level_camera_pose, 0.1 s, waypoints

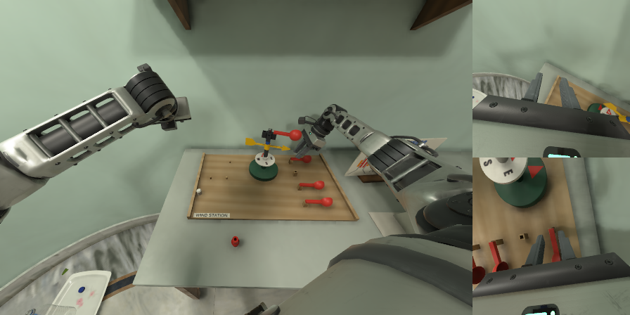R 278 470 534, -41 91 1, 2 0 100, 28. L -193 245 434, -21 65 73, 96 0 27, 35. Base. Head -26 43. Camera 546, 0 68 73, 100 0 0
R569618384459591501502500600028 L452561359479565573596500527035 B500500500 E500500

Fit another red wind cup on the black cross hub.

R569621384459591501502500600028 L452561359480565573596500527035
